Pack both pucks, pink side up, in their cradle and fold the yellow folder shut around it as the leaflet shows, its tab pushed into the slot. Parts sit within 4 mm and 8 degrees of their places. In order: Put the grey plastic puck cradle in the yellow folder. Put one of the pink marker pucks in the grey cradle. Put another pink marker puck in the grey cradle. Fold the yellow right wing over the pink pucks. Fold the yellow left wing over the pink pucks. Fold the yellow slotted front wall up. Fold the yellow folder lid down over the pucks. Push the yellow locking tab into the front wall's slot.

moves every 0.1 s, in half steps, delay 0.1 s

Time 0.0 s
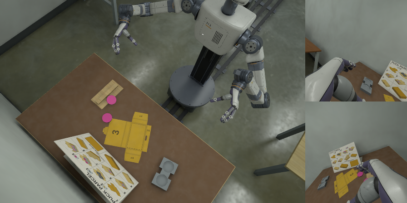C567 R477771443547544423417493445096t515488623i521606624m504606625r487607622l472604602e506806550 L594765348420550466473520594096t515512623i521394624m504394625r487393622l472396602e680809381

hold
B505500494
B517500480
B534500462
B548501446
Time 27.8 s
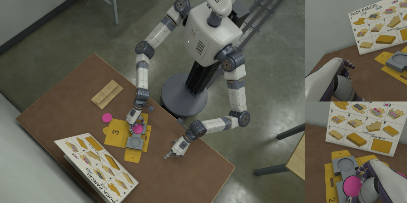C567 R494832343527590466422500438040t515509624i515585625m506544574r490540566l479539559e504799459 L538825309459591498548523585069t515511624i515397624m506456574r490460566l479461559e645814355

R498462503499498502500t500499500i500501500e477468505 L451500527504498500500t500497501i500503501
R487448520499498506500e466470520 L424502542507498499500
R475448541498496508500t500497500i500504500e459484541 L408502550507496499500t499497501i500502501
R460466567497496510500t500497500i500503500e452502567 L401502555507496499500t500493501i500505501m500500499r500500499l500500499
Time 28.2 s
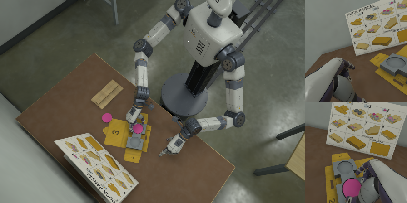C567 R493826345526590466422498437041t515508624i515585625m506544574r490540566l479539559e500794460 L530825314459591500547521586066t515508624i515399625m506456574r490460566l479461559e636817355

R451490585496496511500t500495500i500505500e450514587 L399500554507496499500t500496500i500504500m500500501r499500500l500500501
R445506595496496511500 L398502556507496499500t500499500i500503501m500500499r499500500l501500500
R444508597496496511500t500495500i500505500 L398502556507496499500t500497501i500505501m500500498r500500498l501500499
R445508595498496512500i500503500 L400502557507496499500t499500500i500501500m500500499r501500500l501500500
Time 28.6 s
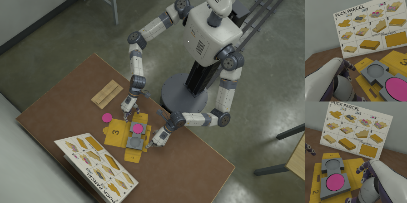C567 R486822358520591464424491436047t515504624i515590625m506544574r490540566l479539559e490796476 L513825323459591504545516588058t515503625i515404626m506456574r490460566l478461559e615821358

R446508594498496512500t500495500i500504500 L401500555507496499500t500495500i500505500m500500499r501500499l500500499
R446508594496496511500i500503500e476500601 L401502555507496499500t500500499i500499499m500500502r500500501l500500501e407488528
R445508595496496511500t500495500i500504500 L401502555507496499500t500499499i500501499
R446506594496496511500i500503500 L401502555507496499500t500499499i500501499
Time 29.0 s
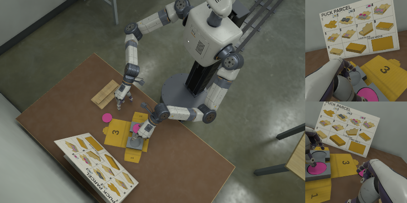C567 R473824379512592462427482434055t515499624i515595625m506544574r490540566l479539559e485798496 L490826336460591508542511590053t515500625i515407626m506456573r490460565l479461559e595821364

R450508591499496511500t500497500i500503500 L400502557506496501500t500497500i500503500e413468529
R457506577498496508500 L400502557506496501500t500496500i500504500e421452515
R466504557498498508500 L402502553507494499500i500503500e420448520
R481504531 L403502551509494500500t500493500i500506500m500500497r500500498l500500498e415450538
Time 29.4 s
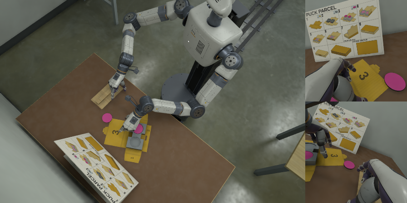C567 R463825397506592460430476432061t515495624i515599625m506544574r490540566l479539559e483797516 L470826348460591511540506592050t515498625i515410626m506456574r490460566l479461559e578814369

L403502551509496500500t500496500i500504500m500500499r500500501l500500501
L417500548506498501500t500496500m500500501r500500501l500500501
L434500537504498500500t500497500i500504500m500500501r500500501l500500501e445452538
L464500519t500499500i500500499m500500501e470468518
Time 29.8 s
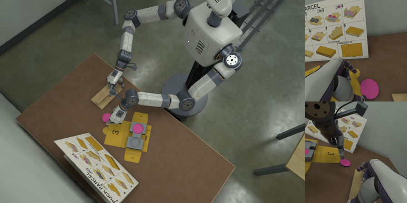C567 R460825401505591460431474432062t515494624i515599625m506544574r490540566l479539559e483797520 L451827358459590516537501593043t515493625i515415626m506456573r490460566l479461560e561804378

Lt500497500i500504500m500500499r500500499
R503500499 L500502500t500501500i500498500m500500501
Lm500500501
Lt500501500m500500501
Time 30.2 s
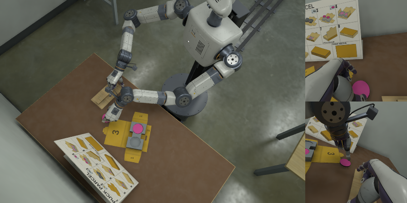C567 R460825401505591460431474432062t515494624i515599625m506544574r490540566l479539559e483797520 L446827361459590516536500593039t515491625i515417625m506456574r490460566l478461560e557800380

L500506500t500499500i500499500r500500501
L500520500i500501500e505500491
L500534500t500498500i500503500m500500499e506500490
L501542498t500494500i500507500m500500497r500500498l501500498
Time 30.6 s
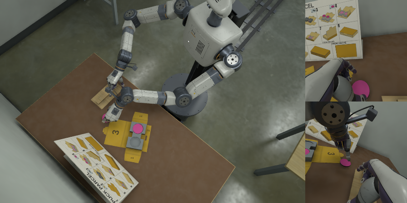C567 R460825401505591460431474432062t515494624i515599625m506544574r490540566l479539559e483797520 L446828361459590516537500593041t515491625i515415625m506456575r490460566l478461560e558800380

L500540500t500499500i500502500m500500499r500500499l501500500
L501532503i500499500
L499524502r500500501l500500501
L500520500t500501500m500500501
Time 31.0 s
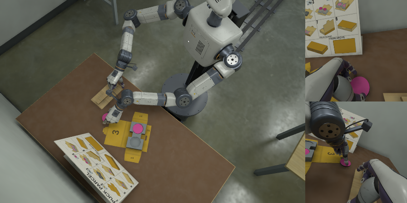C567 R460825401505591460431474432062t515494624i515599625m506544574r490540566l479539559e483797520 L446836361459590516536500593036t515489625i515419625m506456573r490460565l479461559e558801380

L500514500t500496500i500505500
L500510500t500495500i500505500
Li500505500
Li500499500
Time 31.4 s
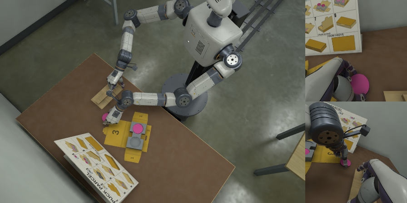C567 R460825401505591460431474432062t515494624i515599625m506544574r490540566l479539559e483797520 L446839361459590516537500593036t515489625i515419625m506456574r490460566l479461559e559802381

hold
Lt499496500
Lt499496500
Lt499496500
Lt499496500
Lt499496500
Lt499496500
Lt499496500
hold
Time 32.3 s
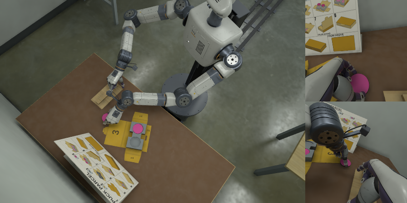C567 R461825401505591460431474432062t515494624i515599625m506544574r490540566l479539559e483797520 L446839361459590516537500593032t516484625i515417625m506456574r490460566l479461559e559802381

Lt499496500
Lt499495500
Lt499499499i500502500
L501502498t499495499i500507500m500500498r500500499l500500499
L501494498t499494499i501509500m500500497r500500497l500500497
L501480498t499493499m500500497l501500497
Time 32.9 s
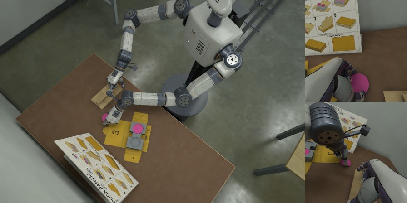C567 R460825401505591460431474432062t515494624i515599625m506544574r490540566l479539559e483797520 L446839361459590516537500593032t516483625i515417626m506456574r490460566l479461559e559802381

L500468500m500500497r500500497
L505454496500498500500m500500497r500500497l501499498
L517446486500496500500t500495499i500504499m500500497l500500498
L536454468500492500500m500500497r500500497l500500498
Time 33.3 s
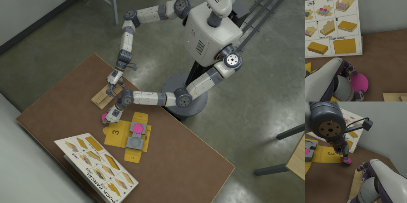C567 R460825401505591460431474432062t515494624i515599625m506544574r490540566l479539559e483797520 L447833361459590516536500593027t515481624i516421626m506456570r490460562l479461556e558801380

L558478450500488500500m500500497r500500497l500500498e543518455
L573500438500484500500e557528451
L578506433500482500500m500499498r500499498e560530453
L577506435500482500500m500499498l500499499
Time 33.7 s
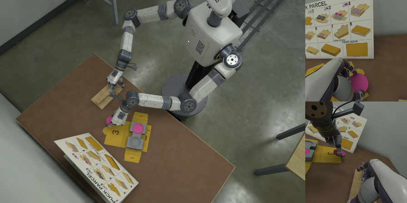C567 R460825401505591460431474432062t515494624i515599625m506544574r490540566l479539559e483797520 L457827352458590512529500596027t515481624i515421625m506456566r490460559l479460553e566804372

L577504435500482500500
L578504433501484498500r499498499l500499499
L578504433501484498500
L575504434500484500500
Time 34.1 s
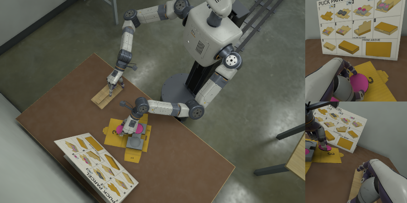C567 R460825401505591460431474432062t515494624i515599625m506544574r490540566l479539559e483797520 L472828338457590507517500599028t515481624i515421625m506455564r490459558l478459552e578809364

L572504437500482500500e556508469
L562504445500486500500
L551504457500488500500
L533504473
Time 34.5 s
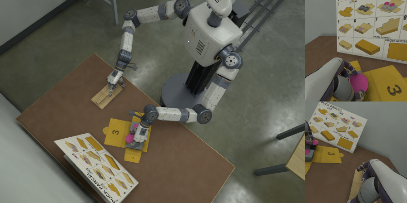C567 R460825401505591460431474432062t515494624i515599625m506544574r490540566l479539559e483797520 L486829326456590502506500600028t515481624i515421625m506455564r490458557l478459552e588811358

L516500488501496498500
L504500497
hold
hold
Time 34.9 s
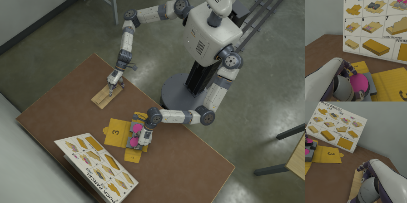C567 R460825401505591460431474432062t515494624i515599625m506544574r490540566l479539559e483797520 L491829322456590501502500600028t515481624i515421625m506455564r490458557l478459552e592812357

L501506503500500504500
L502510505500500509500
L503514504
R500500496t500499500i500501500 L499512502500500504500
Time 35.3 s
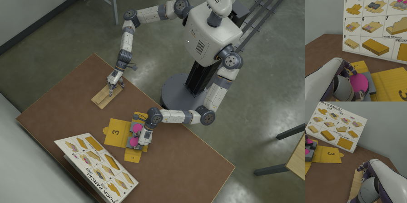C567 R460825401505591460431474432062t515494624i515599625m506544574r490540566l479539559e483797520 L491830323454589501502500600028t515481624i515421625m506455564r490458557l478459552e593813357

R507498479498498503500 L500510500
R520496456498496508500t500497500i500502500
R533492429498494512500 Lt500499500i500502500m500501502r500500502l500500502
R541490409498492515500t500497499i500503499e504508418 Lt500505500i500498500m500500506r500501504
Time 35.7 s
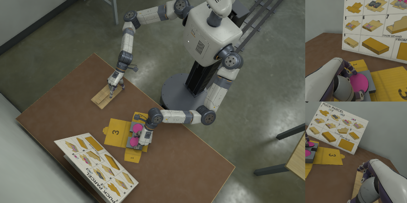C567 R462825397503591459433472432064t515493624i515601625m506544574r490540566l479539559e483798516 L491832323452588501502500600028t515481624i515421625m506455564r490458557l478459552e594814358

R545488397497492519500e510508407 Lt500510500i500495500m500500506r501503505l500501504
R546490395497492519500t500497499i500503499e516508406 L500496500t500510500i500494500m500500506r500502506
R546490395495492518500e521508404 L499480502497504501500m500501505r500501505
R544490401495492518500i501505499 L498458499493508501500t500504500i500497500l500500502
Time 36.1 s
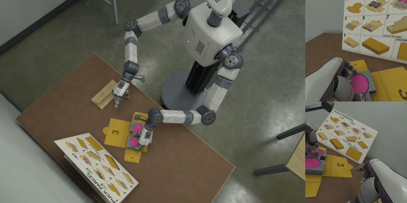C567 R470823378495590458440463429067t515490623i515601625m506544574r490540566l479539559e485800499 L491832323453588501502500600037t515488624i515417625m506456571r490460563l478460556e594814358

R539492417496492516500 L492442493486516501500
R529492439498494512500 L486440488481522501500t500505500i500496500
R514494467i500501500 L477456483477526501500t500504500l501500501
L471476477474528502500t500505500i500495500
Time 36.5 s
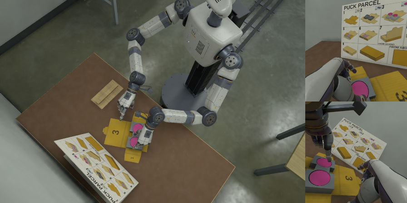C567 R477821361488589455448456427071t514488623i516605624m506544574r490540566l479539559e489800483 L489822321452588498512508599043t515493624i515414625m506457574r490460566l478460558e594811355

L467494473471530502500t500504500i500496500
L465498472471530502500t500505500i500495500l500501501
L466502470472530501500t500505500i500495500e505482487
L466502470472530501500t500505500i500495500e503480486
